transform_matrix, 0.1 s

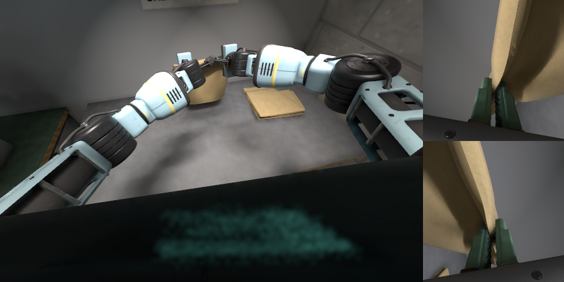R 776 -155 1087, 92 17 -35, 35 5 94, 8. L 745 17 1083, 92 16 -35, -34 -5 -94, 7. Base. Head -9 54. Camera 101 -10 1421, 58 -9 -81, -15 -99 0
right matrix: -0.175 0.346 0.922 0.776 0.984 0.052 0.167 -0.155 0.010 0.937 -0.350 1.087; gripper: 0.008
left matrix: 0.169 -0.342 0.924 0.745 -0.986 -0.050 0.162 0.017 -0.009 -0.938 -0.346 1.083; gripper: 0.007
base: 0.000 0.000 0.000
head: -0.151 0.949

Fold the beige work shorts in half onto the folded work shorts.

right matrix: -0.176 0.342 0.923 0.776 0.984 0.053 0.168 -0.156 0.009 0.938 -0.346 1.087; gripper: 0.004
left matrix: 0.170 -0.338 0.925 0.745 -0.985 -0.050 0.163 0.016 -0.009 -0.940 -0.342 1.083; gripper: 0.004
base: 0.011 -0.022 -0.008
head: -0.150 0.950
